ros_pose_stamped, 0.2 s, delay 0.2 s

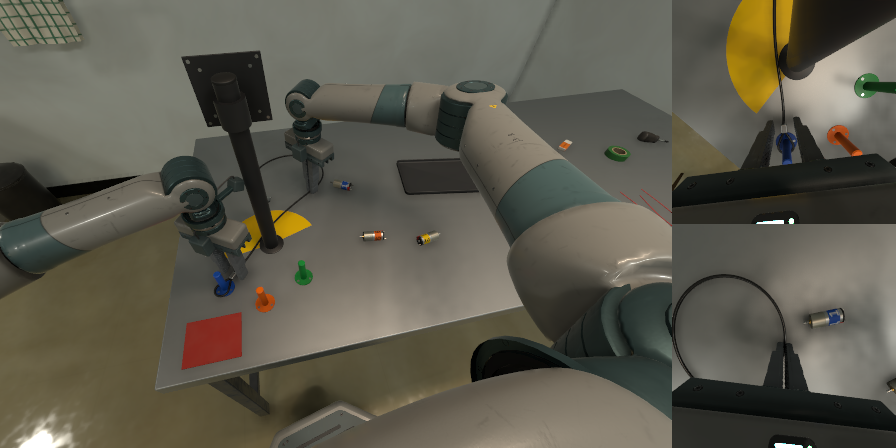R 717 -218 15, 0 0 -100, -90 -44 0, 4. L 529 44 18, 0 0 -100, -70 -72 0, 36. Base. Head -24 50. Camera 127 -32 583, 59 -26 -77, -40 -92 0
right_pose: {position: {x: 0.7173, y: -0.2178, z: 0.0146}, orientation: {x: -0.849, y: 0.528, z: -0.001, w: 0.001}}
right_gripper: {position: 0.0042}
left_pose: {position: {x: 0.5293, y: 0.0438, z: 0.0177}, orientation: {x: -0.926, y: 0.377, z: 0.001, w: 0.001}}
left_gripper: {position: 0.0360}
base: {forward: 0.0000, left: 0.0000, turn_left: 0.000}
head: {pan: -0.415, tilt: 0.869}

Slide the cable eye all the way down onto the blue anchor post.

right_pose: {position: {x: 0.7355, y: -0.2009, z: 0.0146}, orientation: {x: -0.916, y: 0.401, z: -0.003, w: 0.001}}
right_gripper: {position: 0.0000}
left_pose: {position: {x: 0.5257, y: 0.0483, z: 0.0728}, orientation: {x: -0.926, y: 0.377, z: 0.001, w: 0.001}}
